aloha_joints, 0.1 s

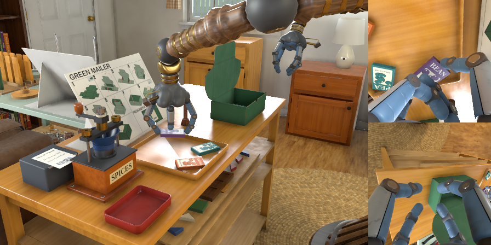R joints 79 81 -103 121 95 -60 -13, 555 -270 169, 8 49 -87, 62 66 43, 50, tips 0 -35 179, 35 0 179, 0 35 179, -34 0 178. L joints 51 84 -110 79 91 -64 -118, 765 381 61, 5 -10 -99, 83 56 -1, 81, tips 0 44 177, -25 0 113, 1 -56 181, 14 0 153. Torso joints 353. Base. Camera 165 1340 537, 46 -81 -37, -87 -50 0
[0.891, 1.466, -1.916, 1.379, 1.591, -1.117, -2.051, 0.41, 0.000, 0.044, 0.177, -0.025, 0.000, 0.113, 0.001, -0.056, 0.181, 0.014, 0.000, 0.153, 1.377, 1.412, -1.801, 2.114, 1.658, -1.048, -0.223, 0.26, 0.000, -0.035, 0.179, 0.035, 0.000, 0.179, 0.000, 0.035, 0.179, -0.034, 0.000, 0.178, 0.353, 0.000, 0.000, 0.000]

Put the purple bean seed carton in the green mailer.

[0.897, 1.511, -1.921, 1.522, 1.557, -1.114, -1.736, 0.34, 0.000, 0.038, 0.175, -0.025, 0.000, 0.113, 0.001, -0.048, 0.179, 0.016, 0.000, 0.151, 1.377, 1.411, -1.802, 2.113, 1.657, -1.047, -0.223, 0.25, 0.000, -0.034, 0.178, 0.036, 0.000, 0.179, 0.000, 0.035, 0.179, -0.034, 0.000, 0.179, 0.353, 0.000, 0.000, 0.000]
